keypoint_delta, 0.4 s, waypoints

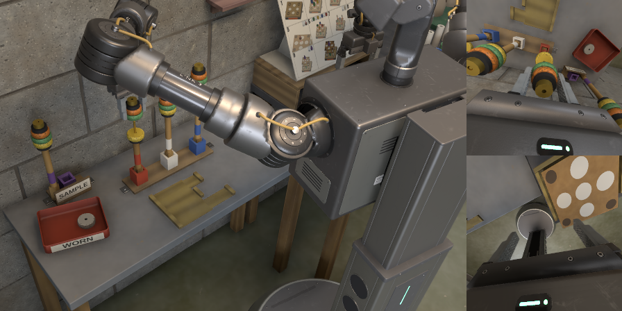R 399 805 1267, 0 100 0, 87 0 49, 110. L -214 859 1095, 0 100 0, -74 0 -67, 49. Base. Camera 1850, 4 68 74, 100 -6 0

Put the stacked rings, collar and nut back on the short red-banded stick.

R500500500500499500500499500 L501510500505499504493499494 B500500500
